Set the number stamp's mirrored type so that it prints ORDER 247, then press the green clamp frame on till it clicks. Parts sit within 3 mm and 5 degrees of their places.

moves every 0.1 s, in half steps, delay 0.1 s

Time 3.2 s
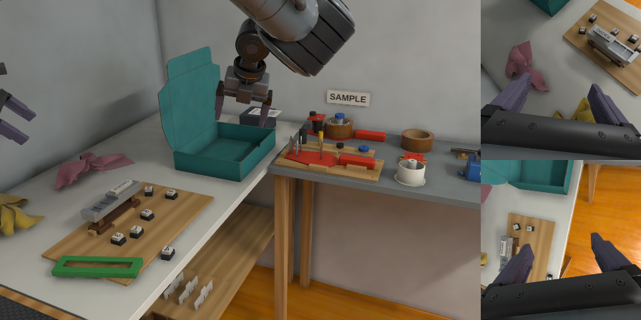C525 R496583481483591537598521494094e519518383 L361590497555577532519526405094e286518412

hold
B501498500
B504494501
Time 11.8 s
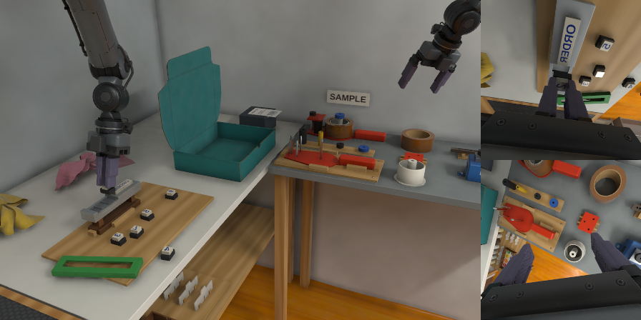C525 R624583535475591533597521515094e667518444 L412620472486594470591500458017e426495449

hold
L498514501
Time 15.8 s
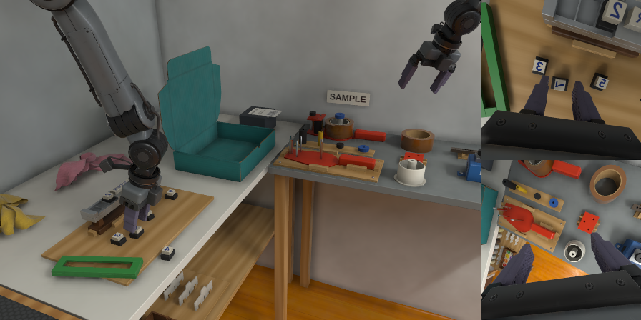C525 R624583536475591533597521515094e667518444 L431638456470595511535500594040e424500434

hold
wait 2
L500510500500500500493
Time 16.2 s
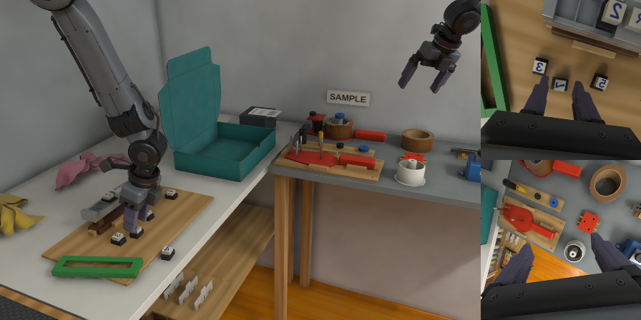C525 R624583536475591533597521515094e667518444 L431638456470595511535500594040e424500434

L498520501500498500460
L500516500
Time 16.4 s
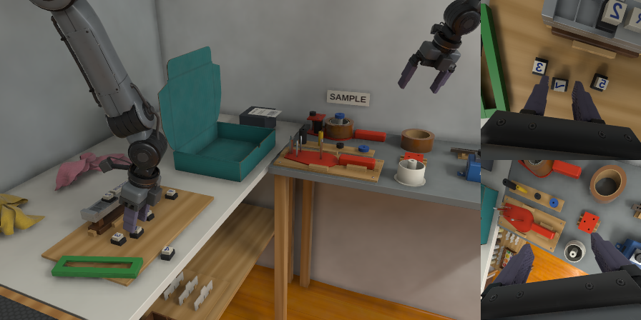C525 R624583536475591533597521515094e667518444 L431639456470595511535500594040e425502434

L500506500
hold
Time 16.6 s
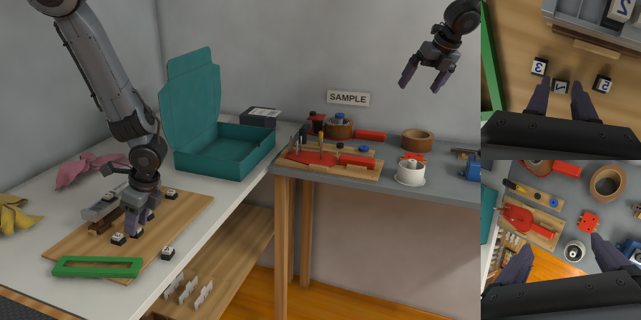C525 R624583535475591533597521515094e667518444 L431641456470595511534500594028e425502433

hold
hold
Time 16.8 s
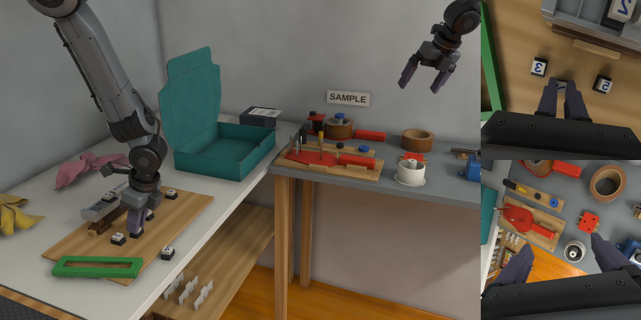C525 R624583536475591533597521515094e667518444 L431641456470595511534500594017e425502433

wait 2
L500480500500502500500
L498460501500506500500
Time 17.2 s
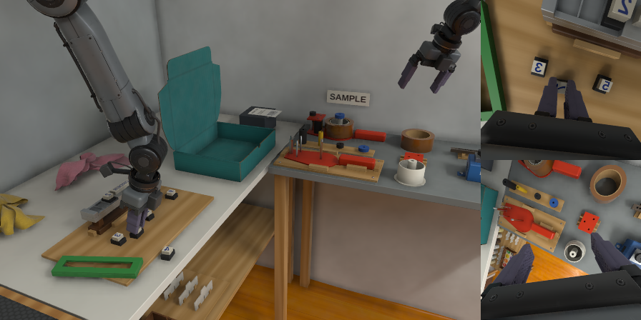C525 R624583536475591533597521515094e667518444 L431640456470595511534500594017e425502433

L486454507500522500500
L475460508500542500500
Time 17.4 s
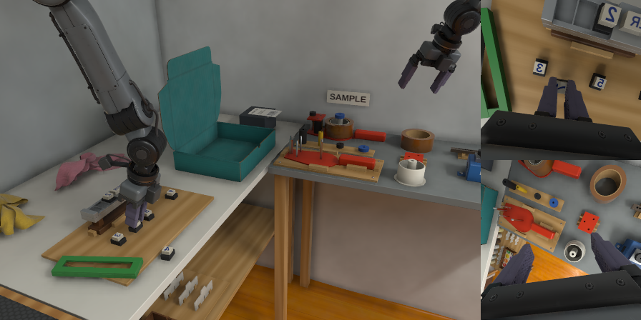C525 R624583536475591533597521515094e667518444 L429634456471595513541500591017e422495435

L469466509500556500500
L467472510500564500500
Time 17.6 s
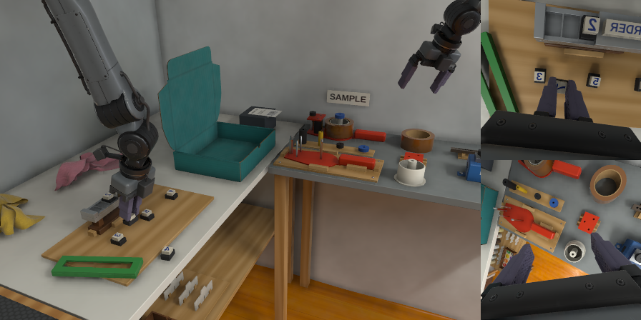C525 R624583535475591533597521515094e667518444 L426630457474595519559500580018e421490436

L465474511500566500500
L465474511502568499500
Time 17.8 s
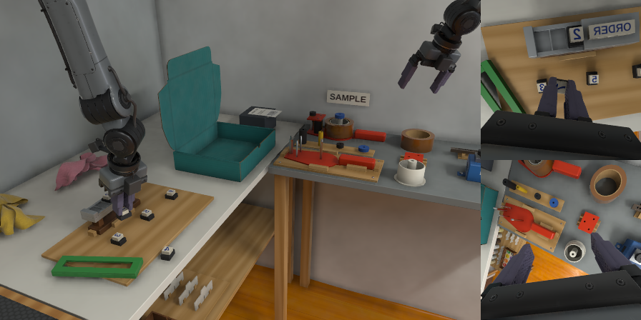C525 R624583536475591533597521515094e667518444 L422627458480595524578500563017e420486437

L466472513502568499500
L467472510500568500500
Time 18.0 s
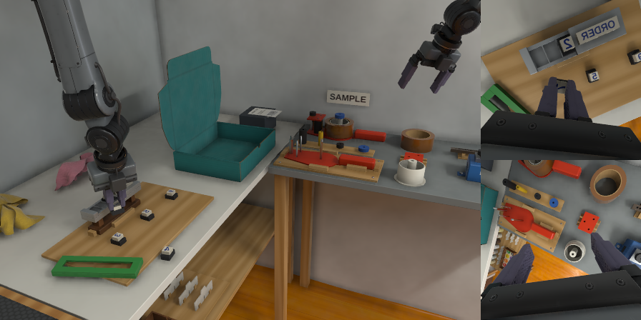C525 R624583535475591533597521515094e667518444 L419624460487595529591500541017e419482438

L466474508500568500500
L466474508500566500500
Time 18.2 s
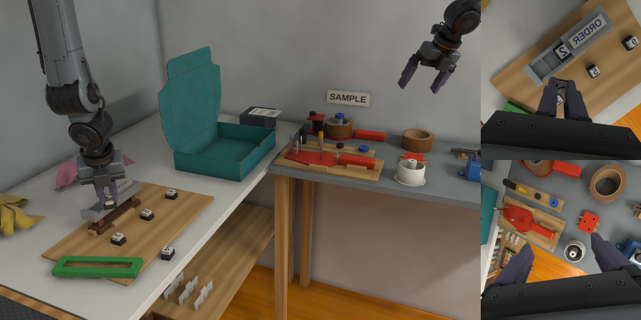C525 R624583536475591533597521515094e667518444 L415621461495595532599500516017e419479438

L466474508500566500500
L468476507500566500500
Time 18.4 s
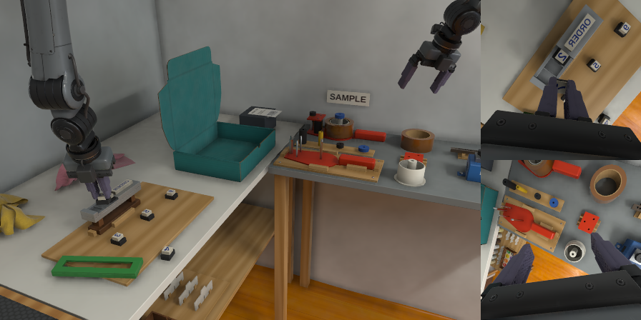C525 R624583536475591533597521515094e667518444 L411618462503595532600500491017e419477439

L471490505500556500500
L479504504500542500500
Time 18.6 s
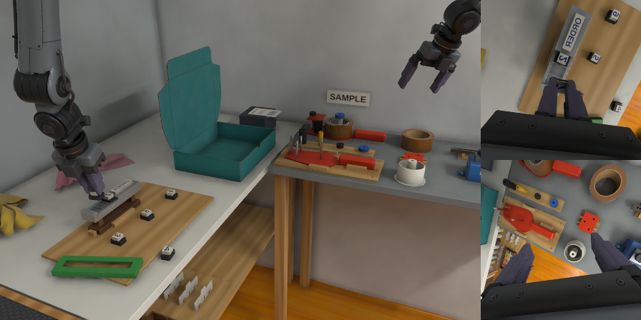C525 R623583536475591533597521515094e667518444 L408616462510595530595500469017e419477439

L489518501500524500500
L496524500500510500500
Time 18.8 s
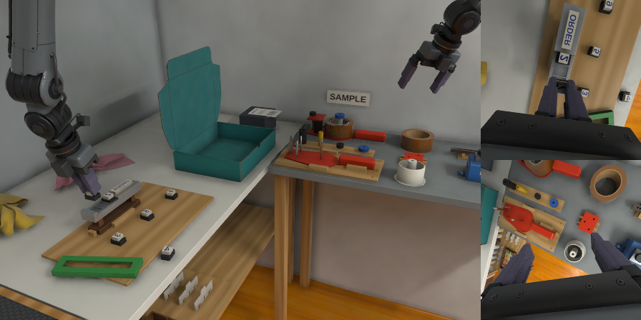C525 R624583536475591533597521515094e667518444 L407617462513595529592500460017e419478439

L500518500
hold
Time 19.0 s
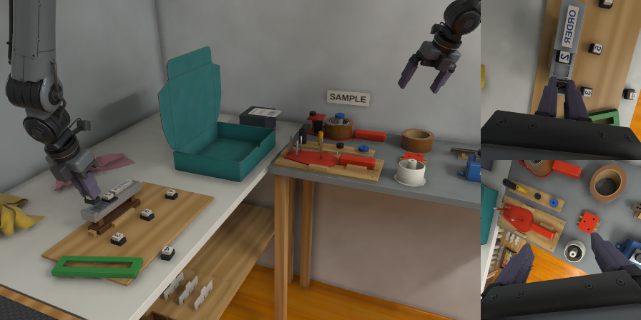C525 R624583535475591533597521515094e667518444 L407620462514595529591500458017e419481438

hold
hold
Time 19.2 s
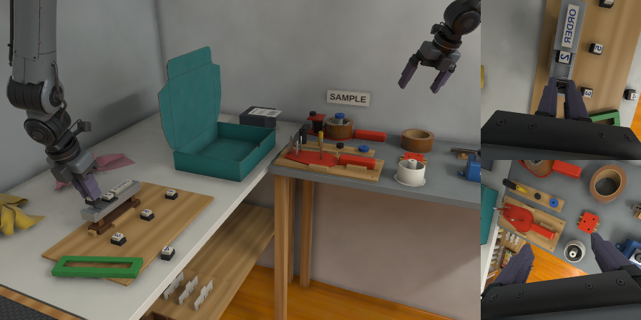C525 R624583536475591533597521515094e667518444 L406620462514595529591500458017e419481438

L501510502
L499522503
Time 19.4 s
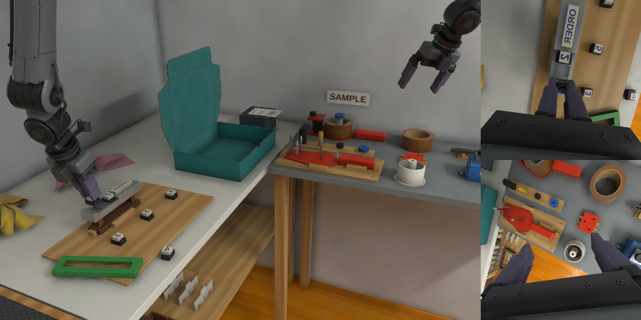C525 R624583536475591533597521515094e667518444 L406621463514595529591500458017e419482437

L501524502
L500518500
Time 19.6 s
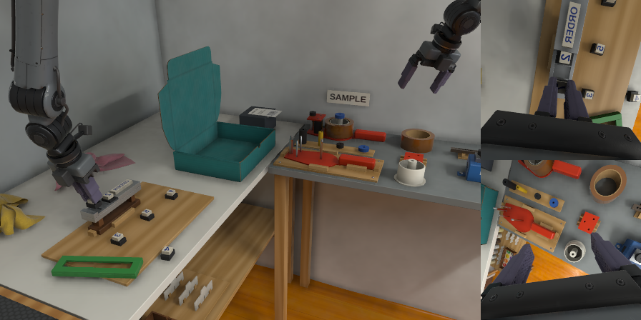C525 R624583536475591533597521515094e667518444 L406624463514595529591500458017e419484437

L499516498
L499514498
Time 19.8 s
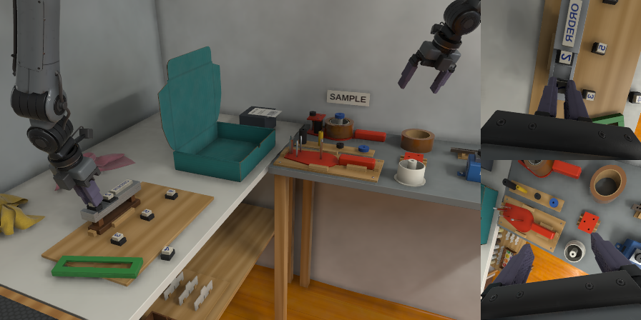C525 R624583536475591533597521515094e667518444 L406626463514595529591500458017e420487436

L501510502
hold
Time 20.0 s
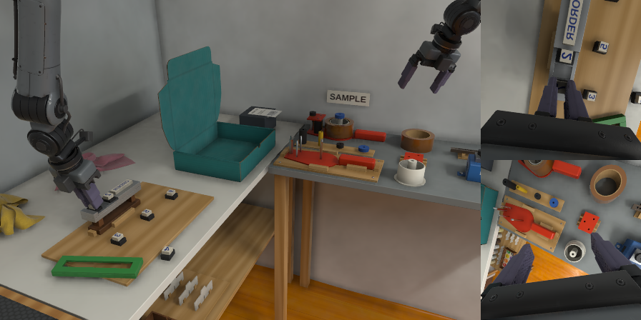C525 R624583535475591533597521515094e667518444 L406627463514595529591500458017e420488436

hold
L500500500500500500516
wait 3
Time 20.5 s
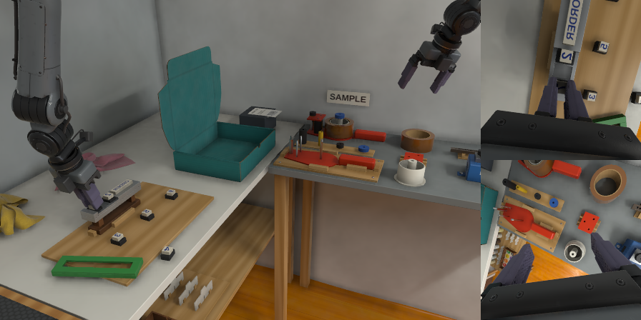C525 R624583536475591533597521515094e667518444 L406627463514595529591500458017e420488436

hold
hold
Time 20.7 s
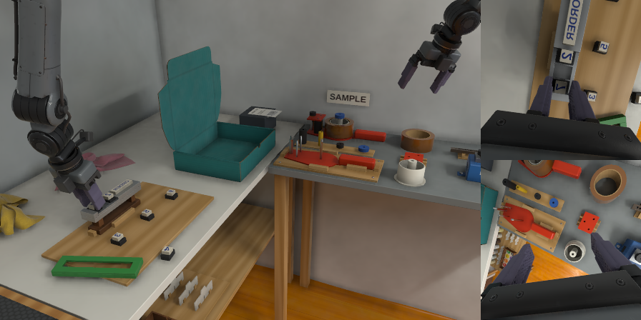C525 R624583536475591533597521515094e667518444 L406627463514595529591500458033e420488436

hold
hold
L503482501500498500500
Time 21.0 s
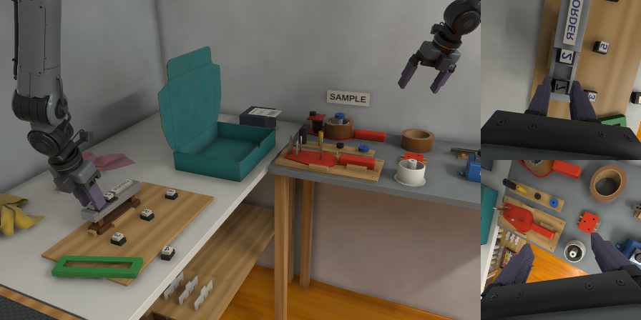C525 R624583536475591533597521515094e667518444 L406627463514595529591500458033e420488436

L509468496500490500500
L529480486500466500500
